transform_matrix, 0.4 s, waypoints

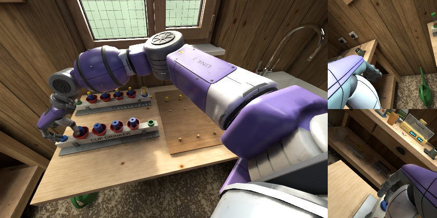R 576 35 102, 0 0 -100, 38 92 -1, 45, tips 17 14 125, 24 74 125, 6 74 125, -10 40 66. L 399 360 341, 0 0 -100, -100 0 0, 96, tips 15 12 123, 21 -106 124, 4 -106 125, -13 -107 122. Base. Head -44 44. Camera 145 -57 476, 52 -50 -69, -69 -72 0
right matrix: -0.924 0.382 -0.004 0.576 0.382 0.924 -0.005 0.035 0.002 -0.006 -1.000 0.102; gripper: 0.045; thumb: 0.017 0.014 0.125; index: 0.024 0.074 0.125; middle: 0.006 0.074 0.125; ring: -0.010 0.040 0.066
left matrix: 0.000 -1.000 -0.001 0.399 -1.000 0.000 -0.001 0.360 0.001 0.001 -1.000 0.341; gripper: 0.096; thumb: 0.015 0.012 0.123; index: 0.021 -0.106 0.124; middle: 0.004 -0.106 0.125; ring: -0.013 -0.107 0.122
base: 0.000 0.000 0.000
head: -0.765 0.769

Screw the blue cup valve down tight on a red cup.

right matrix: -0.924 0.382 -0.001 0.603 0.382 0.924 -0.004 0.016 0.000 -0.004 -1.000 0.102; gripper: 0.038; thumb: 0.015 0.021 0.124; index: 0.024 0.075 0.125; ring: -0.010 0.041 0.065
left matrix: 0.000 -1.000 -0.001 0.400 -1.000 0.000 -0.002 0.361 0.002 0.001 -1.000 0.341
head: -0.764 0.768
